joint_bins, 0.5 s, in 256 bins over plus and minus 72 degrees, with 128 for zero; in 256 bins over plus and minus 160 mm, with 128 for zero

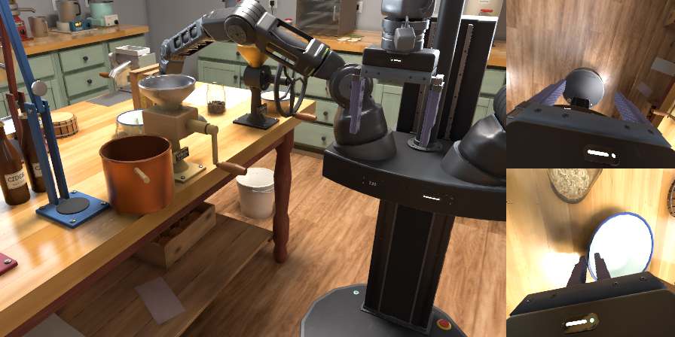R joints 63 38 -46 67 42 49 -122, 80 -857 920, 5 -31 -95, 17 -93 32, 19. L joints -70 19 -34 97 -6 79 38, 391 -17 1154, 0 0 -100, 0 -100 0, 110. Torso joints 591. Camera 1106 127 1427, -77 -45 -45, -51 86 0

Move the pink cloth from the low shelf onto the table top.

127 126 128 129 127 129 129 69 128 128 128 128 128 128 128 255 128
